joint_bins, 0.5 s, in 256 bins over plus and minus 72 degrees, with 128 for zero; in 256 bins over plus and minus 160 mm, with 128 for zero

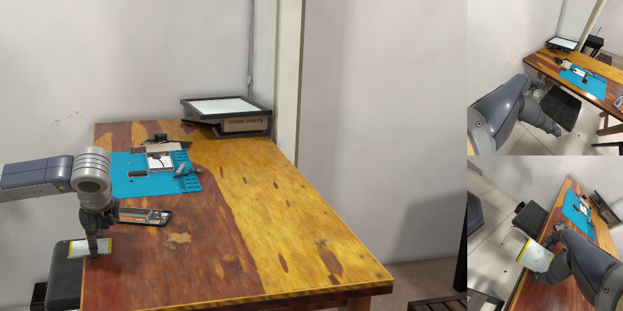R joints 82 44 -21 60 53 -109 -97, 309 -571 14, 0 0 -100, 72 70 0, 62, tips 15 8 124, 24 84 125, 6 87 125, -10 40 64, -21 39 58. L joints 22 36 -36 130 35 -100 68, 420 29 247, 5 -69 -72, -99 -12 5, 96, tips 15 12 123, 21 -106 124, 4 -106 125, -13 -107 122, -28 -104 102. Torso joints 512. Camera -388 -1362 583, 79 51 -35, 54 -84 1

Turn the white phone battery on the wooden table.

130 129 125 131 131 126 131 206 129 120 128 128 136 128 128 133 128 128 128 129 128 128 127 128 128 128 128 128 128 128 255 128 128 128 128 128 128 128 128 128 128 128 128 128 128 128 128
